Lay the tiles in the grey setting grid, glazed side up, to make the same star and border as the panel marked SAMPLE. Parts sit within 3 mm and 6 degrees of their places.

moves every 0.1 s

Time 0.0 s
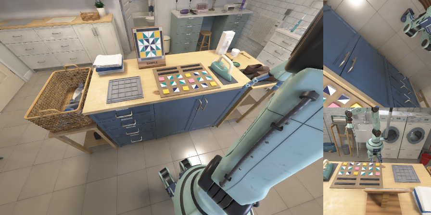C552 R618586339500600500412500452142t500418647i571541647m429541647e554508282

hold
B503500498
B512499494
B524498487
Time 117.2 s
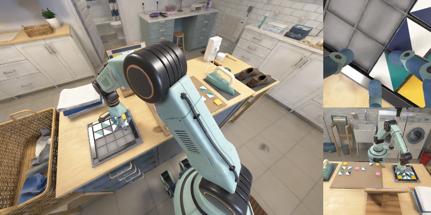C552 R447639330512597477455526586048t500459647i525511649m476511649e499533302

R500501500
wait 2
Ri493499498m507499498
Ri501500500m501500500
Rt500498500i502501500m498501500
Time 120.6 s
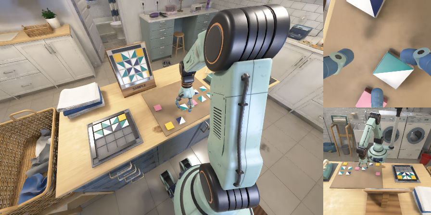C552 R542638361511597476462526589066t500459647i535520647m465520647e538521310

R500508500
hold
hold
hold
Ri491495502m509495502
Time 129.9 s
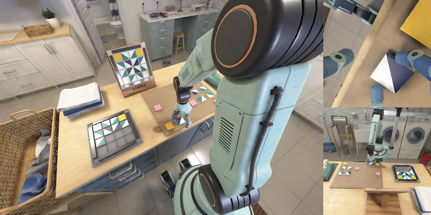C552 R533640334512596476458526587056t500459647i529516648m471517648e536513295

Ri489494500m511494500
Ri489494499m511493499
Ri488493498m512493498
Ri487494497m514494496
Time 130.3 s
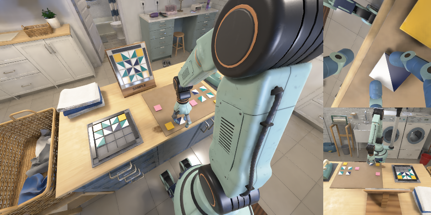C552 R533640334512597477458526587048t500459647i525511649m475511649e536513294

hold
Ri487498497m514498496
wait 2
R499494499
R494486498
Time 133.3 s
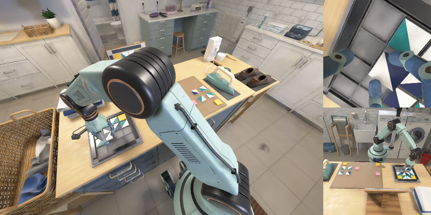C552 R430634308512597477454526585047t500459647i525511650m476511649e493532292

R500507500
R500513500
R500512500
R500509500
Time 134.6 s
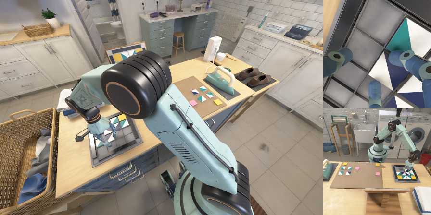C552 R431639308512597477454526585052t500456647i526511649m473512649e491534293

R500497500t500494500i518513497m487509498
R502492501t500500499i516513496m492508498
R506486505t500506499i507507497
R521483514t500508500i498500499m500501499
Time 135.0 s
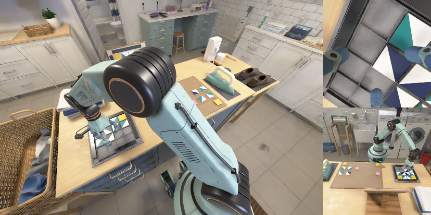C552 R433635310512597477454526585074t500455646i541524646m463521647e493532293

R536484524i495497500m501500499
R546490530i495497501
R550497533
R552500534
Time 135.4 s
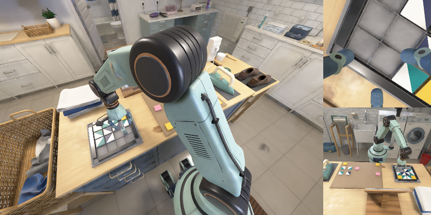C552 R453631323511597477454526585066t500459647i536521646m464520646e505525295

R551500533500501499500
R552500534
R551500534
R552500535
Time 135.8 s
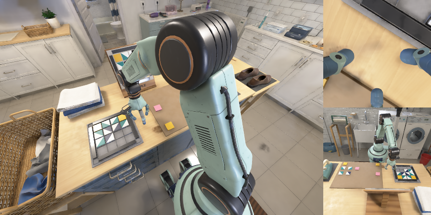C552 R476631338511597477455526586066t500459647i535520647m464520646e515521299

R552500534
R552500534
R551500534
R552500534500501499500
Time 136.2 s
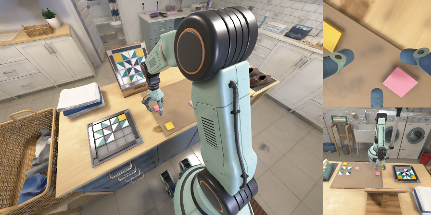C552 R499631352511597476455526586066t500459647i535520647m464520646e523521303

R552501534
R552501535
R551500534501500499500
R551500534
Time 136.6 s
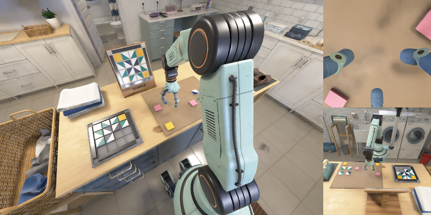C552 R519631365511597476456526586066t500459647i535520647m464520646e531523310

R551500534
R551501534
R552501534501501499500
R551501534
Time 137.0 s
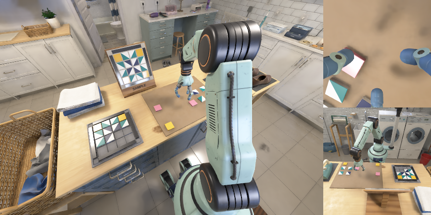C552 R545631382511597476457526587066t500459647i535520647m464520646e539529319

R551501534
R548503532
R544505529
R531509520
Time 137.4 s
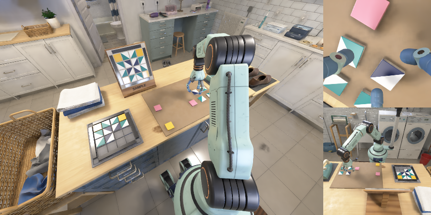C552 R565633395511597476457526587066t500459647i535520647m464520646e548538329

R516510510
R506506504
hold
R500501501
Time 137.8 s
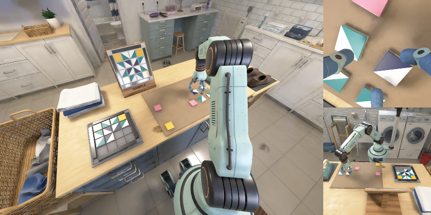C552 R568635397511597477457526587066t500459647i535520647m464520646e550542332

hold
R499501500
R500506500
R501512500
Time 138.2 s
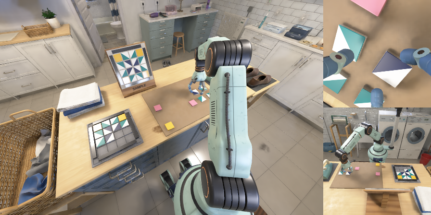C552 R568637397511597477457526587066t500459647i535520647m464520646e550542332

R501512500
R500507500
hold
R500501500
hold
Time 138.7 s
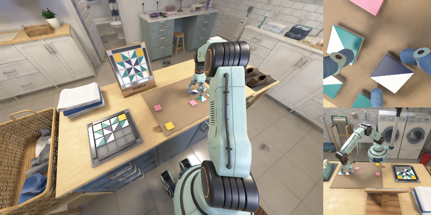C552 R568640397511597477457526587066t500459647i535520647m464520646e551544333

hold
Ri491495500m509495500
Ri491495502m508495502
Ri491495502m508495502
Ri490495500m509495500
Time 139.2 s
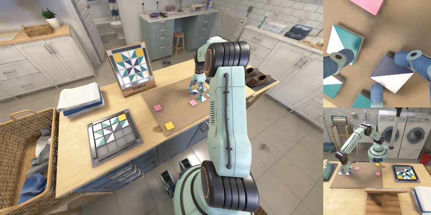C552 R568640397511597477457526587056t500459647i529517648m471517648e551544333

Ri489494499m511494499
Ri487493497m512494498
Ri487493497m513495498
Ri486495496m514496497
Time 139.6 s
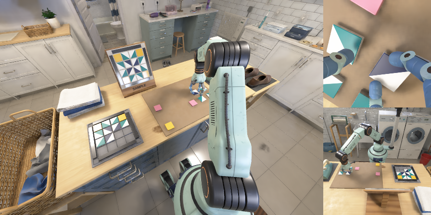C552 R568639397511597477457525587048t500459647i525511649m475512649e551544333

Ri486497496
Rm514498496
Ri486498496
R500501499499501500500
hold
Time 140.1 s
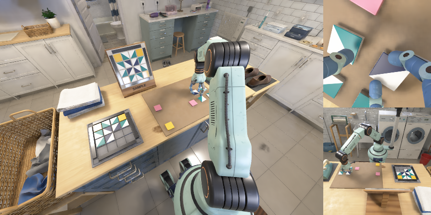C552 R568639397511597477458526587048t500459647i525510649m475512649e551544333

hold
R499494498
R495486496
R480481488
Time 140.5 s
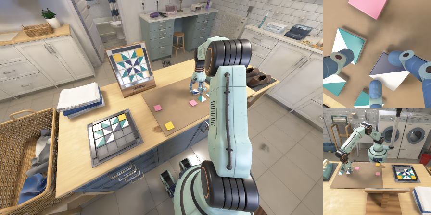C552 R567637396511597477458526587048t500459647i525510649m475512649e550542332

R464481477500499500500
R454487470
R450495467
R448499466
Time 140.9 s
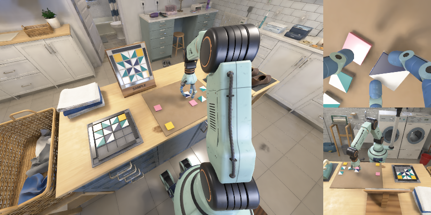C552 R546631382512597477457526587048t500459647i525510649m475512649e541531322

R447500466
R447500465
R448500466
R448500466499499501500
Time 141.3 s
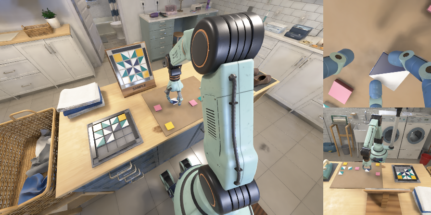C552 R522631367512597477457526587048t500459647i525510649m475512649e532524312

R448500466
R448499466
R447499466
R447500466
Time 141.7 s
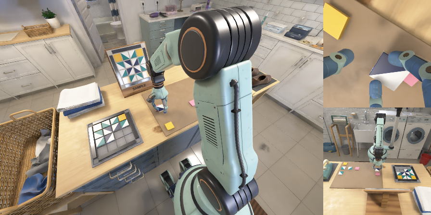C552 R499631352512597477456526586048t500459647i525510649m475512649e525521305

R446500465500499501500
R448500466
R448500466
R447500466
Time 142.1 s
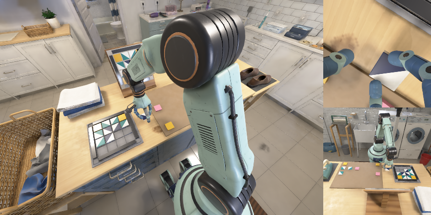C552 R479631339512597478455526586048t500459647i525510649m475512649e517521299

R447500466
R447500466
R447500466
R450501468499499501500
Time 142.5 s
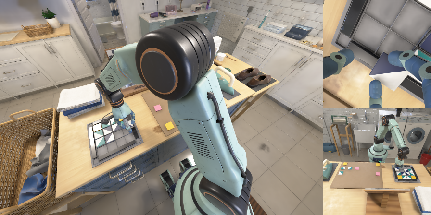C552 R453631322513597478455526586048t500459647i525510649m475512649e507523296

R455502470
R469505480
R482507489
R491505495
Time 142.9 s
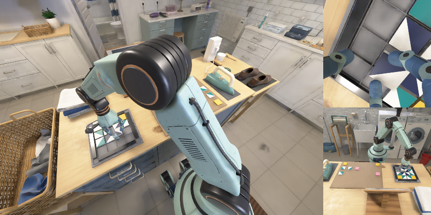C552 R441633314513597477454526585048t500459647i525510649m475512649e499528294

hold
hold
hold
R501508501500502500500
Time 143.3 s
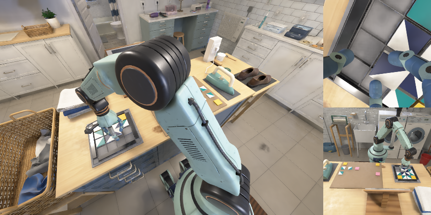C552 R441634314512597477455526585048t500459647i525510649m475512649e499528294

R502514500500503500500
R502513500
R501509500
R500506500
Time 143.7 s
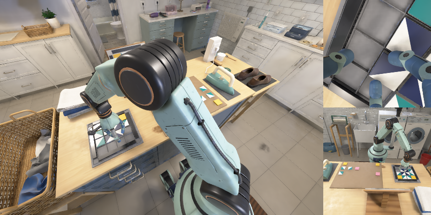C552 R442639314512597477457526586048t500459647i525510649m475512649e497529295

R500503500
R500501500
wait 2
Ri493499498m507499498
Ri501500500m501500500
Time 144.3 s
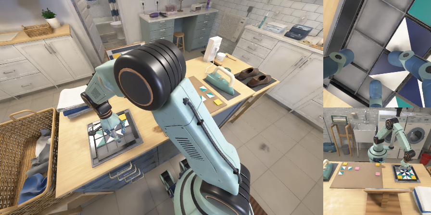C552 R442640314511597477457526586048t500459647i525510649m475512649e497530295

Rt500498500i502501500m498501500
Rt500495500i504502500m496502500
R500499500t500490500i513509498m487508498
R500497500t500494500i516512497m487509498
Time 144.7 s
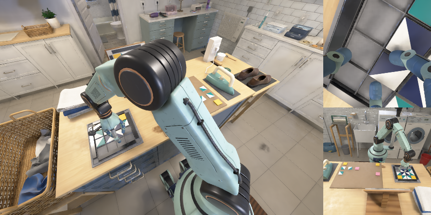C552 R442639314511597477457526586056t500454647i528512649m471514649e497530295

R502491502t500501500i515513497m492507498
R507486505t500506500i506507498m498503499
R522484514t500507500i498501500
R538484524i496498501
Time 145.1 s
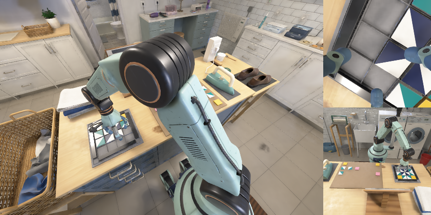C552 R446634317511597477457526586071t500456647i540523646m464521647e502526295

R548489532i496498501
R552496534500499499500
R554500535
R554500536i499499500
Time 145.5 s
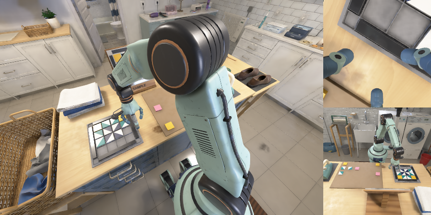C552 R468631331511597476456526586067t500459647i536521647m464521647e513521298

R555500536
R555501535
R555501536501499499500
R554500536
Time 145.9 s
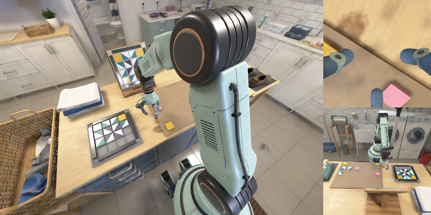C552 R493631346511597477456526586067t500459647i535520647m464521647e522520302

R554500536
R556500536500499499500
R554500535
R554501536
